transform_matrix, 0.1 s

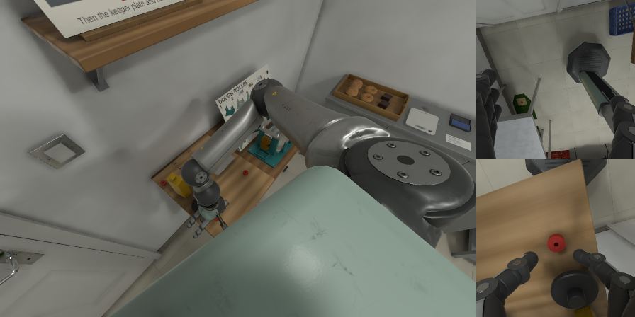R 322 -81 64, 0 0 -100, -4 100 0, 40, tips 0 -30 145, 23 102 129, 0 28 147, -23 103 129. L 294 471 577, 0 -2 -100, 0 -100 2, 126, tips 0 76 145, 23 -74 147, 0 -74 147, -23 -74 147. Base. Head -36 56. Camera 111 -39 767, 45 -33 -83, -59 -81 0
right matrix: -0.999 -0.036 0.004 0.322 -0.036 0.999 0.002 -0.081 -0.004 0.002 -1.000 0.064; gripper: 0.040; thumb: 0.000 -0.030 0.145; index: 0.023 0.102 0.129; middle: 0.000 0.028 0.147; ring: -0.023 0.103 0.129
left matrix: 1.000 0.003 -0.003 0.294 0.003 -1.000 -0.018 0.471 -0.003 0.018 -1.000 0.577; gripper: 0.126; thumb: 0.000 0.076 0.145; index: 0.023 -0.074 0.147; middle: 0.000 -0.074 0.147; ring: -0.023 -0.074 0.147
base: 0.000 0.000 0.000
head: -0.626 0.982

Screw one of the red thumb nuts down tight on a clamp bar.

right matrix: -0.992 -0.123 0.003 0.324 -0.123 0.992 0.002 -0.081 -0.003 0.001 -1.000 0.061; index: 0.023 0.101 0.130
left matrix: 1.000 0.003 -0.002 0.294 0.003 -1.000 -0.017 0.470 -0.002 0.017 -1.000 0.577
head: -0.623 0.981
